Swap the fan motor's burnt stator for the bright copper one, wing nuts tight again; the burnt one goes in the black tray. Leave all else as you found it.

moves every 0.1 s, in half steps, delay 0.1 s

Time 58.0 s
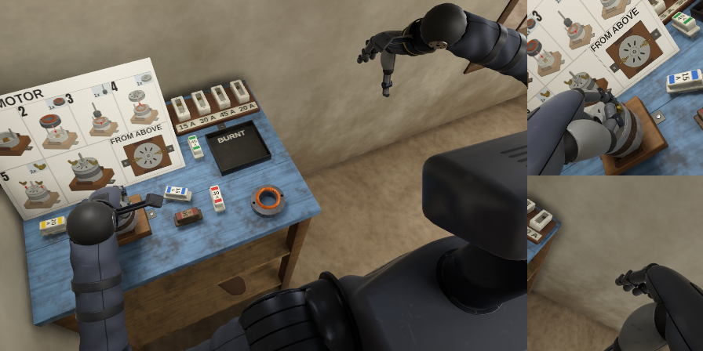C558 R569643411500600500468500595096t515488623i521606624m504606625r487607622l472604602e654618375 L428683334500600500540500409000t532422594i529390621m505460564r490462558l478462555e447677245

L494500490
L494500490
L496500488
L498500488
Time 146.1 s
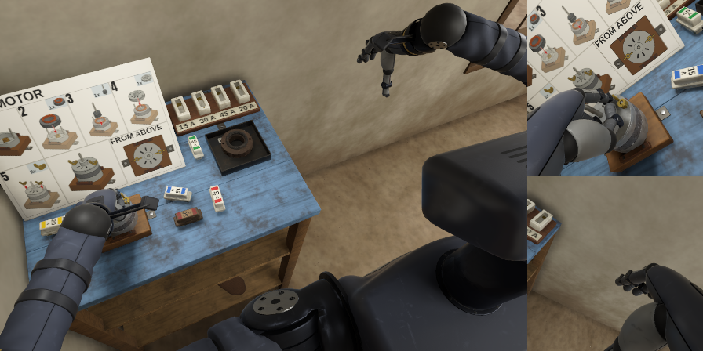C558 R569643411500600500468500595096t515488623i521606624m504606625r487607622l472604602e654618375 L426683333500600499541500409000t532422595i527391622m505459564r490463559l478463555e437614233

L512498508
L514500506
L516500504i503498499
L516498502
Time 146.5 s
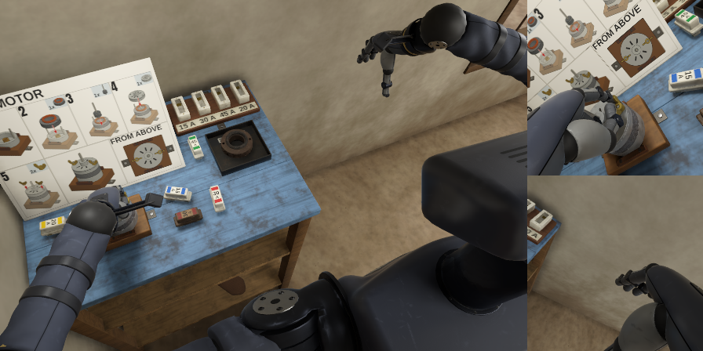C558 R569643411500600500468500595096t515488623i521606624m504606625r487607622l472604602e654618375 L428683334500600499542499409000t532422595i528387620m505459564r490463559l478463555e436615234

L516498500
L516500498i504500500
L516500496i504501500
L514500492i503502501
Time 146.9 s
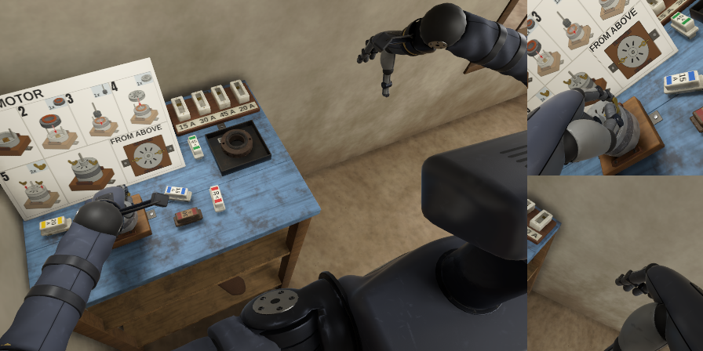C558 R569643411500600500468500595096t515488623i521606624m504606625r487607622l472604602e654618375 L430683334500600499542500409000t532422595i529384619m505459564r490463559l478463555e436615234

L510500490i502503501
L510500490i502504502
L510500488i501505502
L506500486i500506503
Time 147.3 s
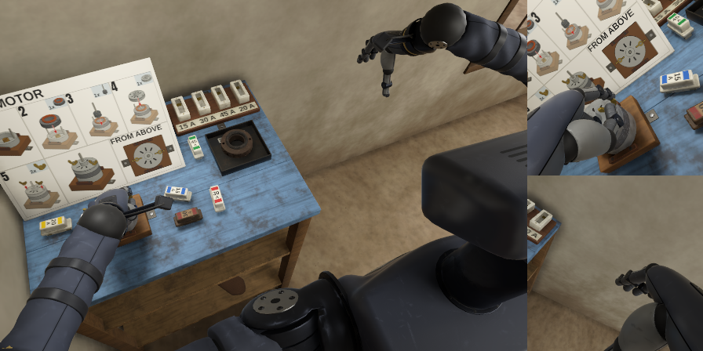C558 R569643411500600500468500595096t515488623i521606624m504606625r487607622l472604602e654618375 L432683333500600500542500409000t532422595i531384618m505459564r490463559l478463555e437613233

L502502486i500507503
L500502486i499508503
L500502486i498509504
L498500486i498509504
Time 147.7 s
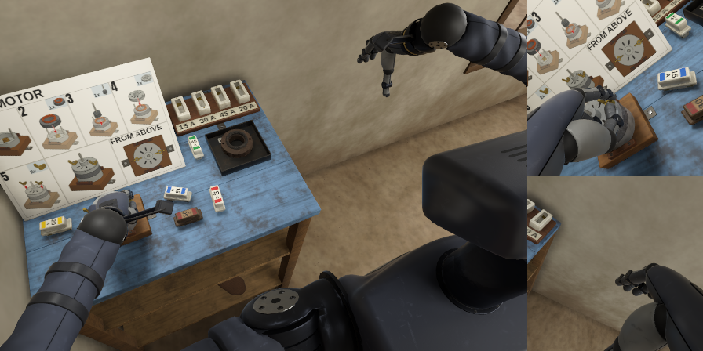C558 R569643411500600500468500595096t515488623i521606624m504606625r487607622l472604602e654618375 L432683331500600500541500409000t532422595i532386619m505459564r490463559l478463555e438611231

L494500486i497509504
L490502488
L486502490i497505501
L486502492i496505501
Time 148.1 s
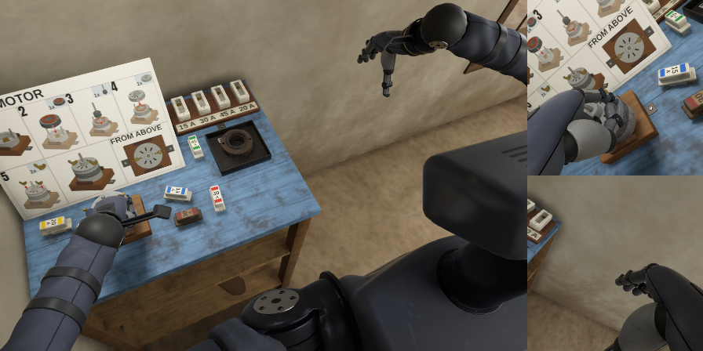C558 R569643411500600500468500595096t515488623i521606624m504606625r487607622l472604602e654618375 L432683329500600500541500409000t532422595i531393623m505459564r490463559l478463555e440609230

L488502496
L488500500i497501500
L486500502i497500500
L486500502i498498499
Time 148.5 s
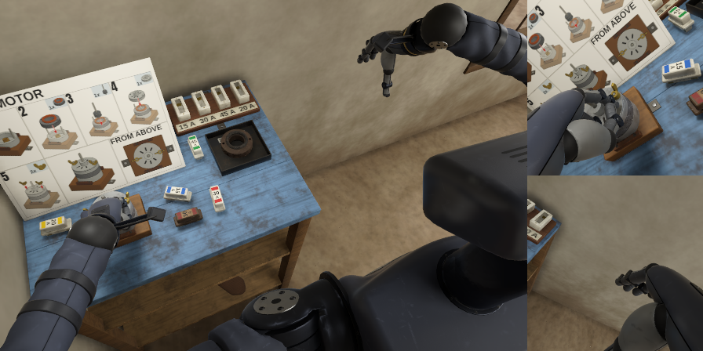C558 R569643411500600500468500595096t515488623i521606624m504606625r487607622l472604602e654618375 L429683328500600500541500409000t532422595i529398624m505459564r490463559l478463555e440608229

L490500506
L492500508i501494498
L492498510
L494498512i502493498
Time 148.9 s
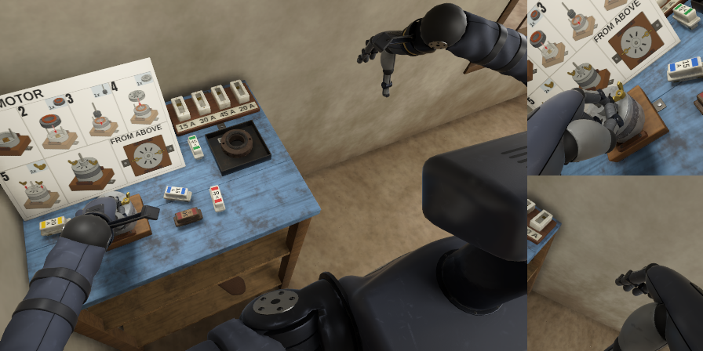C558 R569643410500600500468500595096t515488623i521606624m504606625r487607622l472604602e654618375 L427683328500600499541499409000t532422595i526400624m505459564r490463559l478463555e439609230

L498498514i502491498
L500500516i503490498
L502500516i504490497
L506498516i505487495
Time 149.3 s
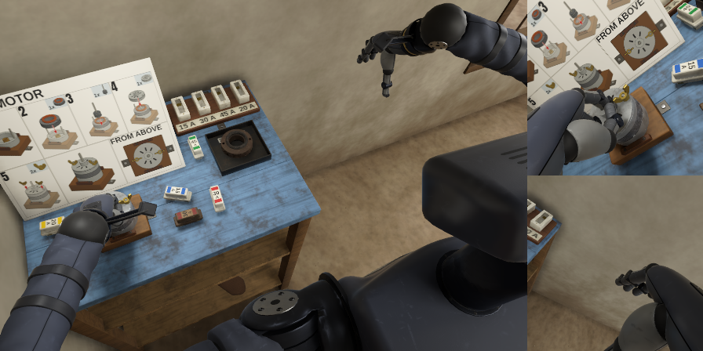C558 R569643410500600500468500595096t515488623i521606624m504606625r487607622l472604602e654618375 L425683330500600499542499409000t532422595i525398624m505459564r490463559l478463555e438611232

L510498516i506485494
L500500502500500500500
L498500500502502500500i507484494
Li507486494
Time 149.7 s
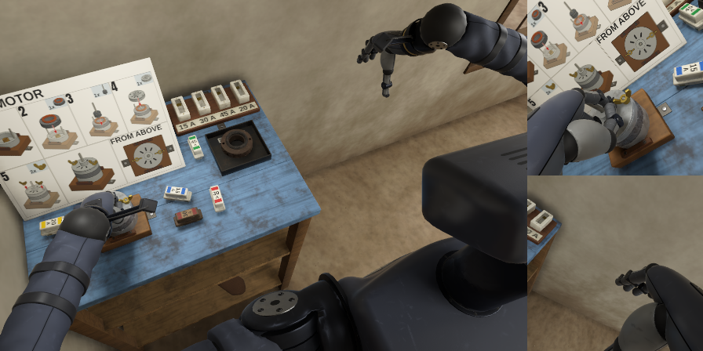C558 R569643410500600500468500595096t515488623i521606624m504606625r487607622l472604602e654618375 L425683331500600499543499410000t532422595i526396623m505459564r490463559l478463555e438612232

Li506485494
Li506485493
L504498508
L504496508
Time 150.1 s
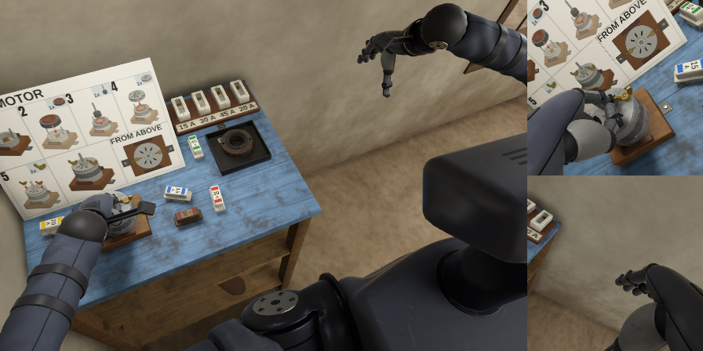C558 R569643410500600500468500595096t515488623i521606624m504606625r487607622l472604602e654618375 L424683330500600499542500409000t532422595i529394623m505459564r490463559l478463555e438611232

L504484506502504498500i505483492
L504466504
L508442504i506484492
L514434498i499503501
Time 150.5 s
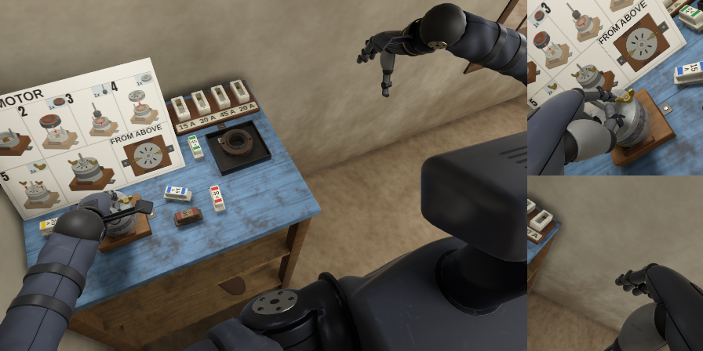C558 R569643411500600500468500595096t515488623i521606624m504606625r487607622l472604602e654618375 L424680331500600500541500409000t532422595i532381617m505459564r490463559l478463555e439610231

R500500498 L518444496i496509505
L522466496502502500500i496510505
R496500500 L516486498i498507503
hold
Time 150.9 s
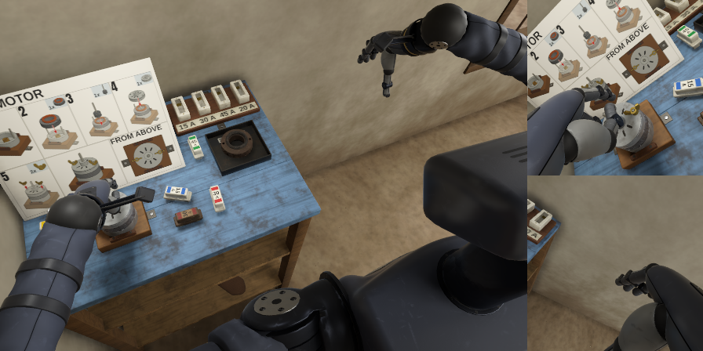C558 R569643410500600500468500595096t515488623i521606624m504606625r487607622l472604602e654618375 L428669330500600501540501408000t532422595i530386620m505459564r490463559l478463555e441607228

L502500500
R502500500
L500502502
L500512514
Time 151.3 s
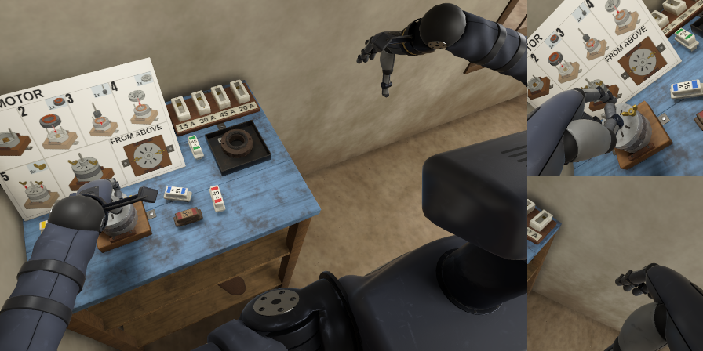C558 R569643411500600500468500595096t515488623i521606624m504606625r487607622l472604602e654618376 L429669330500600501540501408000t532422595i529390621m505459564r490463559l478463555e441606228

L500526528498500500500
R502500502 L500546528
L500560518
L500556506
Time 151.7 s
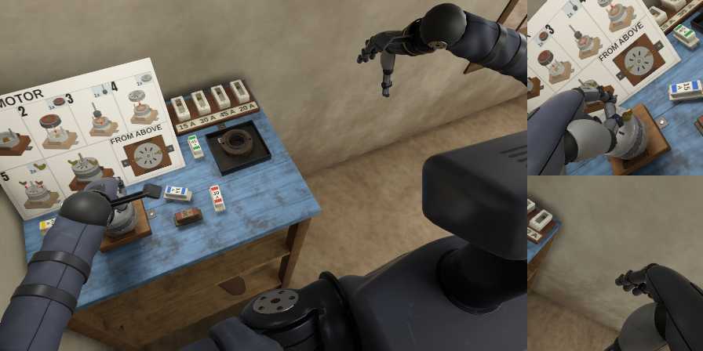C558 R569643411500600500468500595096t515488623i521606624m504606625r487607622l472604602e654618375 L429676335501600500540500408000t532422595i529390621m505459564r490463559l478463555e438612232

L500538500
L500520498
L500508498
hold
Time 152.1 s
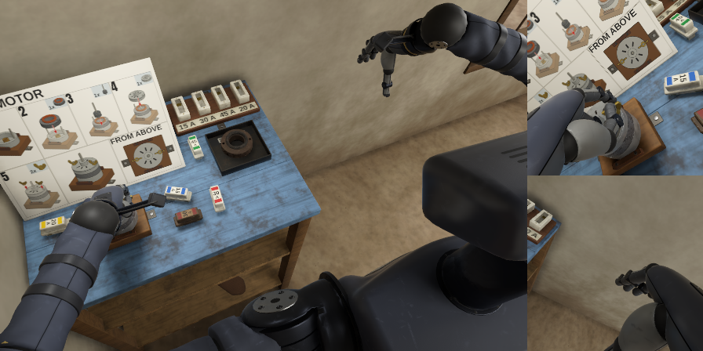C558 R569643411500600500468500595096t515488623i521606624m504606625r487607622l472604602e654618375 L429683335500600500540500408000t532422595i529390621m505459564r490463559l478463555e436614235

hold
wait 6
L504498496
L510498494
L512500494
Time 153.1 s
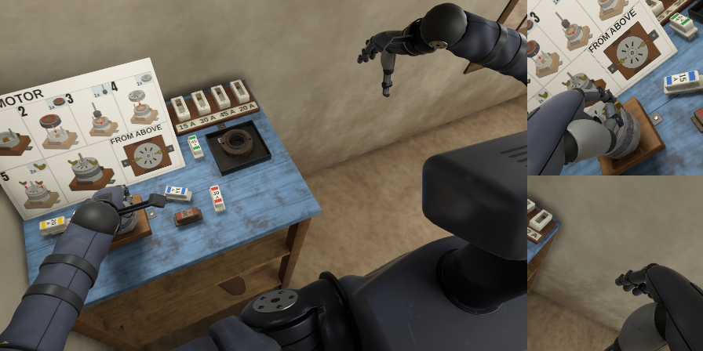C558 R569643411500600500468500595096t515488623i521606624m504606625r487607622l472604602e654618375 L429683335500600500540500408000t532422595i529390621m505459564r490463559l478463555e436614234

L510500494
L510500492i500501501
L510500490
L510500488i500504502
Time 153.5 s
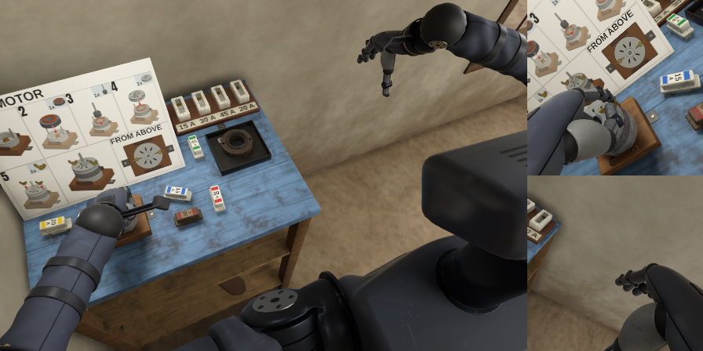C558 R569643411500600500468500595096t515488623i521606624m504606625r487607622l472604602e654618375 L431683333500600500540500409000t532422595i528387620m505459564r490463559l478463555e437612233

L508500488i501506502
R500498498 L506500486i501508503
L502500484
L498500484i499508503
